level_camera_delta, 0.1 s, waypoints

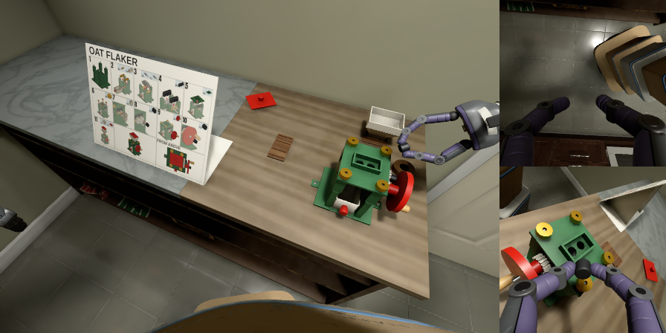R 338 370 327, -80 60 5, -30 -47 83, 13, tips 0 -15 146, 0 15 146. L -363 316 137, 0 100 0, 95 0 -30, 30, tips 0 24 146, 0 -23 146. Base. Camera 571, 0 80 60, 100 0 0

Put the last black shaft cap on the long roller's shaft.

R542515487463527521488t500507497i500491497 L499500500500500500499t500500500i500500500 B500500501
